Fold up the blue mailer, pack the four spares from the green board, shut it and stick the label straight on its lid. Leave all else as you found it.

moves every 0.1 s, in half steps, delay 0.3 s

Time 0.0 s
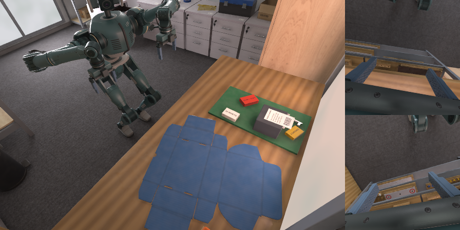C547 R403663457500600500564500577110e328619457 L486647504499600500564500577110e495604578

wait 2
L497500499499498503500
L491502497499498506500
L485504496497496509500
L477504494497494514500e501500502
L471502493498490518500e499498503
L465500490496488522500e501500502
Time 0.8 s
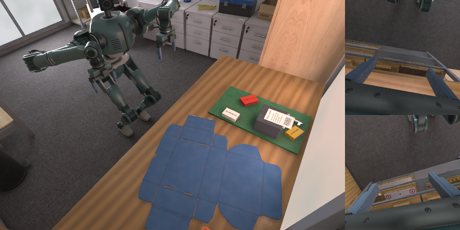C547 R403663457500600500564500577110e328619457 L485647504497600500563502578110e495604578

L462500489495486525500e503502505
L456498488495484529500e505504504
L450492485497482535500e505506504
L446488483498478540500e505506504
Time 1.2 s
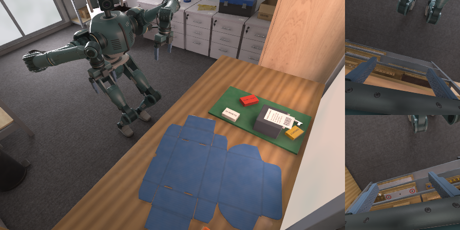C547 R403663457500600500564500577110e328619457 L478647502483598496555513582110e495604578

L445482482500474543500e506506506
L443474480499472546500e507506507
L444466477502470549500e507506507
L446456476505466554500e508508504
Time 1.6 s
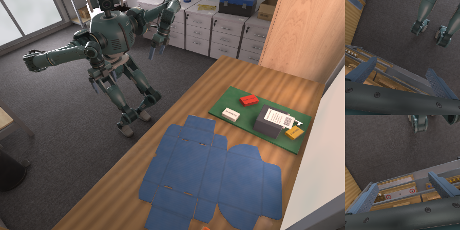C547 R403663457500600500564500577110e328619457 L467645498458590489537528589110e496605579

L450448471510464558500e506508506
L459440467513462563500e506508506
L471432464517462565500e507508507
L482426462519460569500e510510508
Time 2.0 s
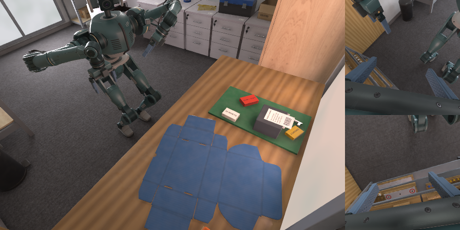C547 R403663457500600500564500577110e328619457 L456637493432569477502533594110e498607580

L494420458524458573500e510510508
L511422455529460577500e508512509
L528424448534458581500e509512506
L543432438541454588500e510516508
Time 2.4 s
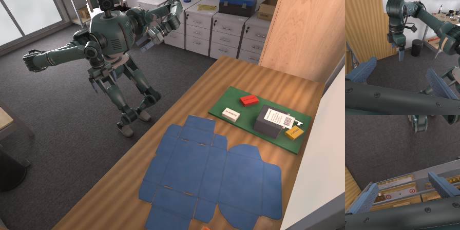C547 R403663457500600500564500577110e328619457 L450622485415534461462511592110e499608581

L547454433549452588500
L541488435549454578500
L529512442548458564500e510524501
L521526452545462557500e509526499
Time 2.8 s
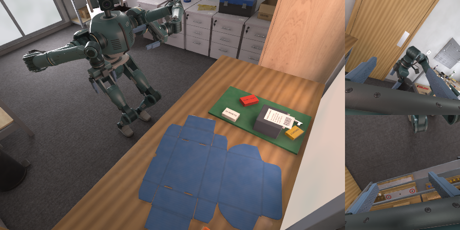C547 R403663457500600500564500577110e328619457 L457607473423497437444456570110e501610583

L526530459542462556500e508526497
L537524468539460558500
L553508479535458563500
L573494490532454570500
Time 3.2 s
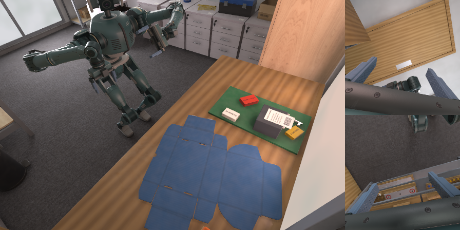C547 R403663457500600500564500577110e328619457 L464610461450492414461413531110e502615583

L590482505529454577500e510512515
L600478520525454582500e510504522
L600480532525454584500e510506522
L591496540526456583500e509506521
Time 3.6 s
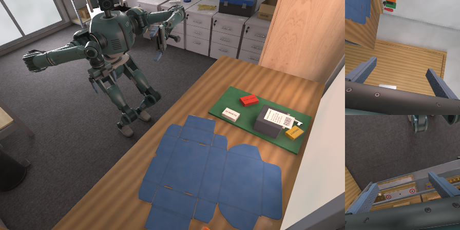C547 R403663457500600500564500577110e328619457 L476612458482499402504400501110e504620584

L577516547530460578500e508504519
L561546548536462569500
L543588539550468553500
L523624531562480536500e491484487
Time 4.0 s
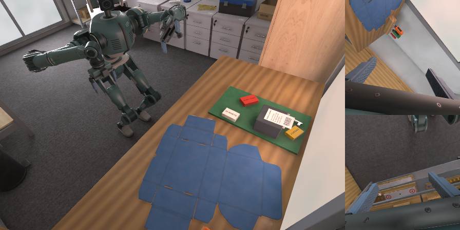C547 R403663457500600500564500577110e328619457 L497609465512517402563423495110e506621589

L508644526568492520500e485476474
L504640531568500508500e482472473
L505622540565502505500e480472470
L505604547561504505500e480476470
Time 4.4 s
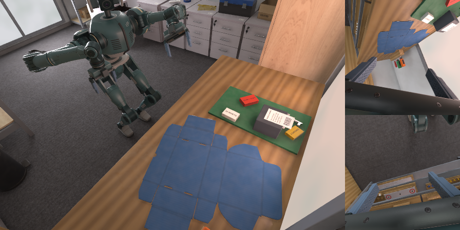C547 R403664457500600500564500577110e328619457 L504630474518558420588454486110e506620590

L504584550554504505500e481478474
L503566551548504507500e480478477
L504548550540504507500e482480481
L504536545536504507500e483482482
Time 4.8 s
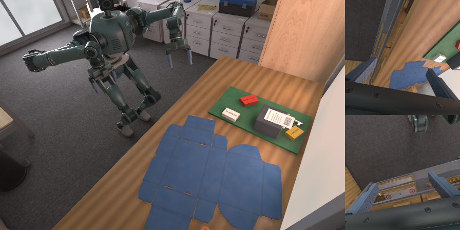C547 R403663457500600500564500577110e328619457 L505655483513588455589469466110e503615583

L503526541532502508500e483484482
L503518537526502507500e487486487
L501512531522502507500e488490489
L500508526516500506500e490490492
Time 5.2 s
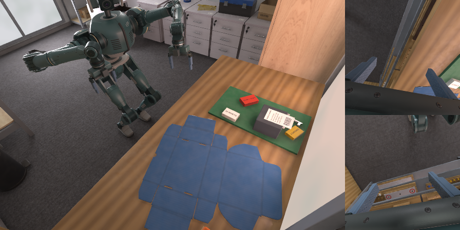C547 R403663457500600500564500577110e328619457 L505665493507598482589486457110e499610579

L501506519513500506500e491492494
L500502514509502503500e494494494
L501500509506502501500e496496498
L501500504503500501500e497498499
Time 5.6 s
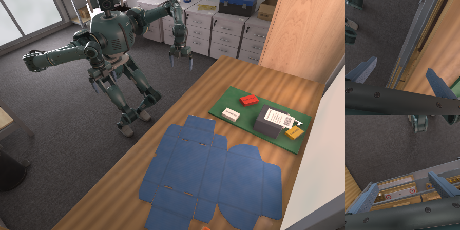C547 R403663457500600500564500577110e328620457 L506667499502600495589496455110e496608577

hold
hold
hold
R501500502
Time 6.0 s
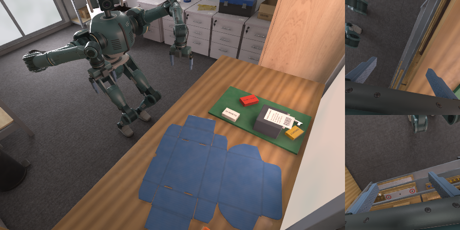C547 R403663457500600500564500577110e328620457 L506667501500600500589500454110e495607576

R508500504503500498500
R517500511507500493500
R525500517511502491500
R532498522514502488500
R540496528519502485500e511490498
R549492534522504483500e513484498
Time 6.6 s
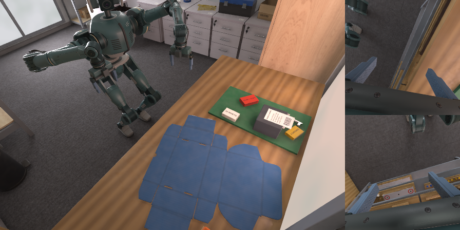C547 R405663458502600502564497577110e329619457 L506667501500600500589500454110e495607576

R560488540526506478500e515488497
R566482542529510476500e517492496
R575474544533512473500e518490495
R583466546536516471500e523488495
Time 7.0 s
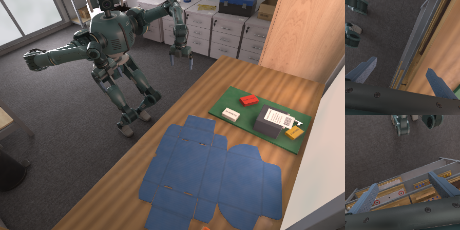C547 R413662464512598515565480574110e331617456 L506667501500600500589500454110e495607576

R591458543541520471500e527488494
R596448537544524468500e527490494
R603440528547528469500e530490495
R605432517548534468500e533488495
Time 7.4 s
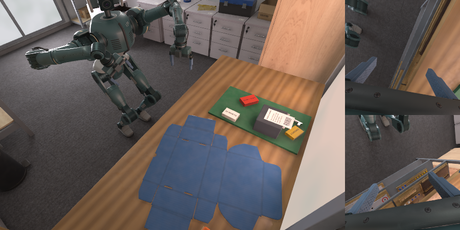C547 R429657473533588535564452560110e336615455 L506667501500600500589500454110e495607576

R609426502549540470500e533490495
R609424483552546473500e537492495
R608426464554550473500e540494495
R607430444556556475500e541492497
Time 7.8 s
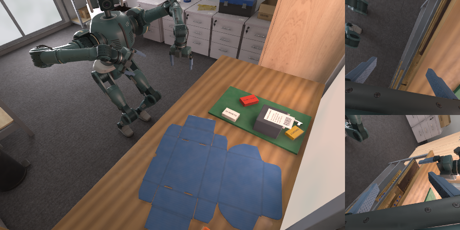C547 R451645480559562551559423525110e343612454 L506667501500600500589500454110e495607576

R599442422554562481500e543496496
R590456404555566485500e544496497
R578472390557568488500e545496499
R563492381559570495500
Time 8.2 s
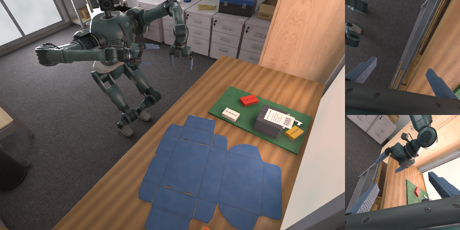C547 R474629473586529542543413474110e352610454 L506667501500600500589500454110e495607576

R546514378559574499500
R530530382562574502500e546502501
R512546391568574505500e544502502
R495558410572572507500e543502503
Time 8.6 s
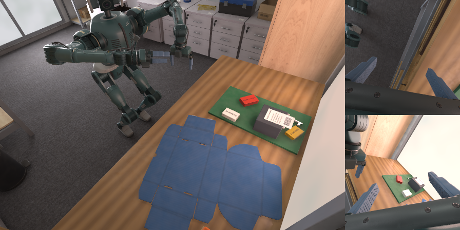C547 R491623450599512503511433427110e362609453 L506667501500600500589500454110e495607576

R482570430573570509500e541504504
R473576448572566510500e538502506
R463580462568566512500e539502508
R456578469567566513500
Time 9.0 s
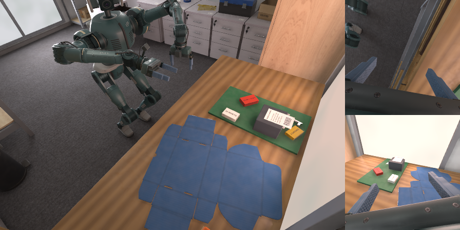C547 R495632428588525460466474410110e371609454 L506667501500600500589500454110e495607576

R452574472565568515500
R448566472560568515500
R450556483555566514500e544506512
R455546494550560510500e542502513
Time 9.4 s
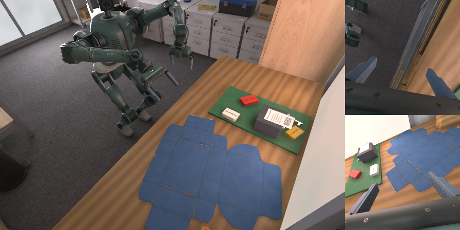C547 R488647419563554444430509429110e379610455 L506667501500600500589500454110e495607576

R461536507545554511500e538506513
R466528518543548510500e534510511
R474522527542544508500e531510511
R479516530537536509500e528510510
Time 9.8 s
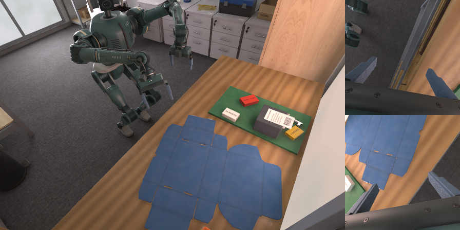C547 R476661415526584453404522486110e388611457 L506667501500600500589500454110e495607576

R484512530533530507500e525506509
R487508530529526507500
R490502528525522505500
R495500525521518503500
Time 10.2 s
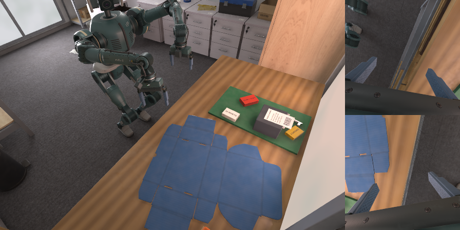C547 R470666420508597476404514523110e395613460 L506667501500600500589500454110e495607576

R496500519517514503500
R498500516512510504500
R499500510507506503500
R498500504503502501500
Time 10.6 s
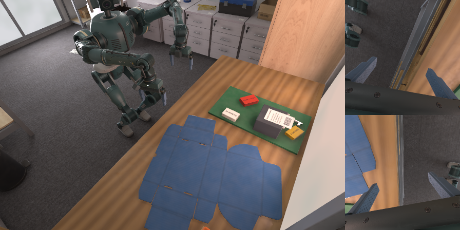C547 R468667425502600492408505540110e399615461 L506667501500600500589500454110e495607576

hold
hold
hold
hold
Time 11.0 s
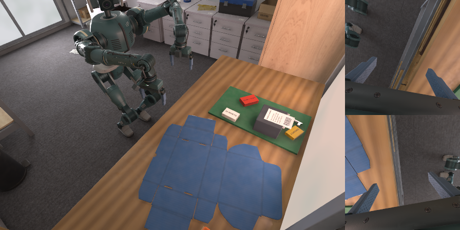C547 R468667428500600500411500546110e400616462 L506667501500600500589500454110e495607576

B501498500
B503495501
B506491502
B508488503
B510485503
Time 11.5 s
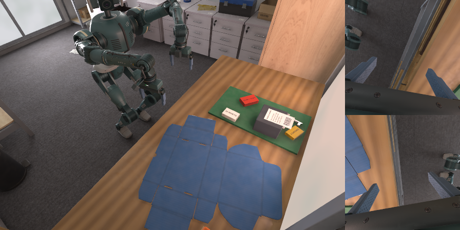C547 R467667428500600500411500546110e400616461 L506667501500600500589500454110e495607576

B512482504
B514479505
B515476505
B517474505
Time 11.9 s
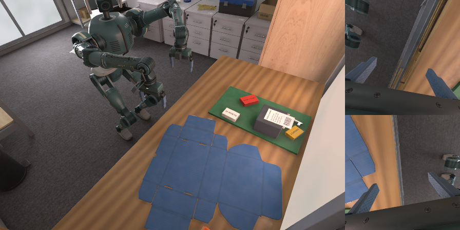C547 R468667422500600500411500545110e400616456 L505667495500600500589500455110e495607571

R500500500 B519471506
B520469507
B521467507
B522466507
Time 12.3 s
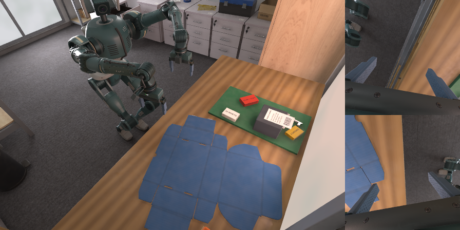C547 R469667410500600500410500544110e400616444 L505667485500600500590500456110e493607560

B524464508
B525462508
B525461508
B525461508
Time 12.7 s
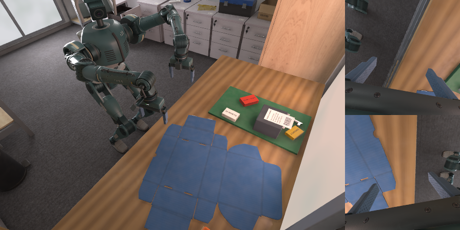C547 R470667397500600500409500542110e401616428 L505667472500600500591500458110e492607546

B526461509
B526461509
B526461508
B525461508
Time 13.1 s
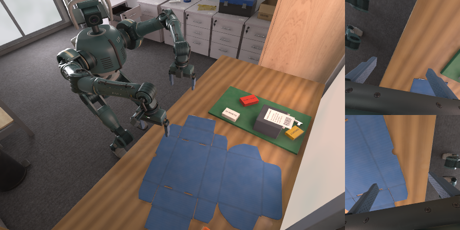C547 R473667377500600500408500540110e403616408 L506667453500600500592500460110e490607529

B524462508
B524464508
B523465508
B522467507
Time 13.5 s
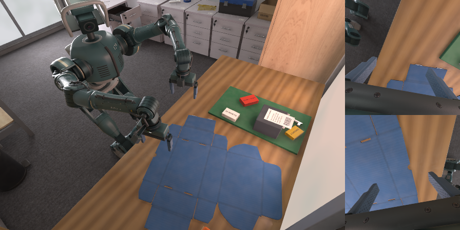C547 R476667359500600500407500537110e405616388 L506667436500600500593500463110e489607511

B521468507
B520470506
B518472506
B516475505
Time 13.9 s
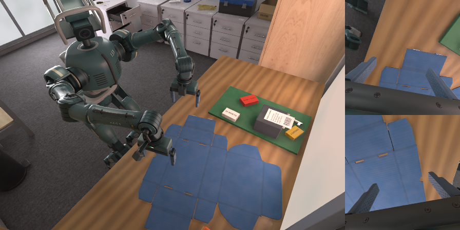C547 R479667344500600500406500535110e407616371 L508667421500600500594500465110e489607496

B514478505
B512481504
B510484504
B509487503
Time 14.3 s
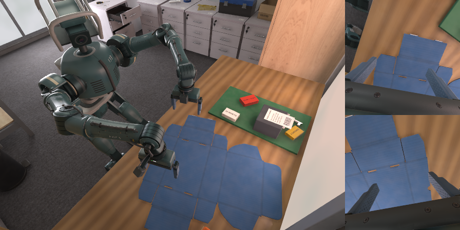C547 R481667331500600500406500534110e409616357 L509667409500600500594500466110e488607483

B507490502
B504493501
hold
hold
